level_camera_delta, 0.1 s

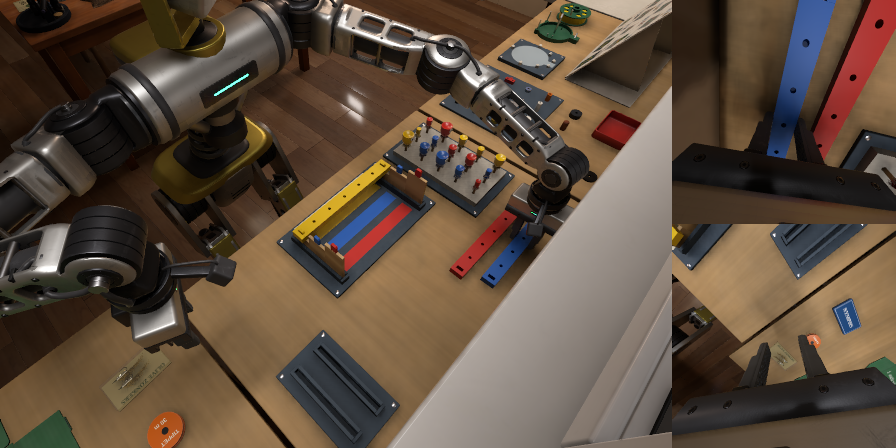R -215 505 177, 0 100 0, 38 0 -92, 40. L 390 711 434, 5 100 -5, -71 7 70, 30. Base. Camera 1527, -2 83 56, 100 2 0

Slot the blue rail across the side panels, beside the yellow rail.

R500500500 L499490500500500500487
